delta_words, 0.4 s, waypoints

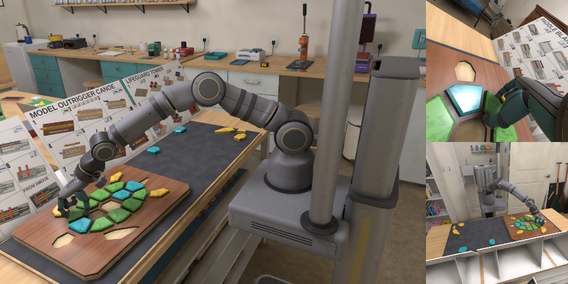R -404 546 702, 0 100 0, -98 0 -21, 24, tips 13 13 105, 12 63 105, 5 38 52. Base. Camera 589, -2 44 90, 100 4 0

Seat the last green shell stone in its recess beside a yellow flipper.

R down 1 open 2t500498500i500502500m500500501
